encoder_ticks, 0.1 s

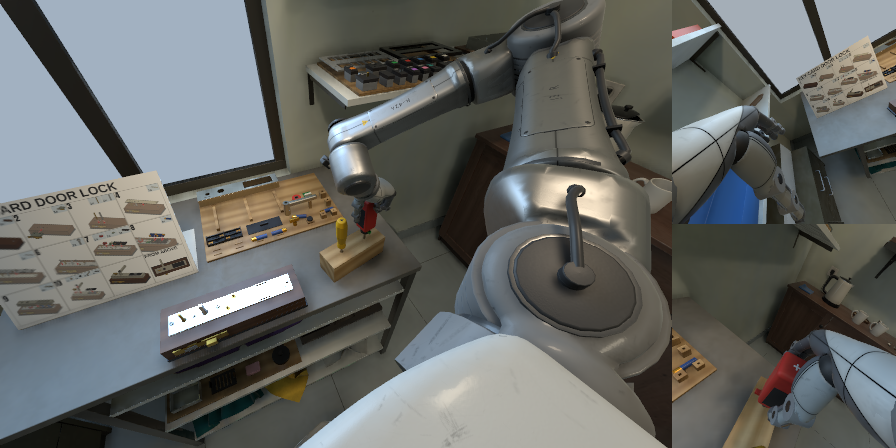R joints 90 85 -108 122 -117 88 -26, 465 -441 177, 17 1 -98, -3 -100 -1, 62, tips 12 12 134, 25 89 136, 7 90 135, -11 44 72. L joints -16 86 59 129 95 -95 32, 405 513 466, 0 0 -100, -100 0 0, 104, tips 9 10 133, 25 -112 135, 7 -113 135, -11 -113 131. Torso joints 721. Base. Head -39 46. Camera 116 -50 661, 54 -44 -72, -63 -78 0
3072,3019,821,3439,721,3044,1756,62,12,12,134,25,89,136,7,90,135,-11,44,72,1868,3025,2716,3511,3127,969,2416,104,9,10,133,25,-112,135,7,-113,135,-11,-113,131,721,0,0,2048,1606,2569

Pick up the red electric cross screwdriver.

3072,3019,821,3438,721,3044,1756,57,13,15,134,25,86,136,7,86,135,-11,44,72,1868,3025,2716,3511,3127,969,2416,104,9,10,133,25,-112,135,7,-113,135,-11,-113,131,721,0,0,2048,1606,2569
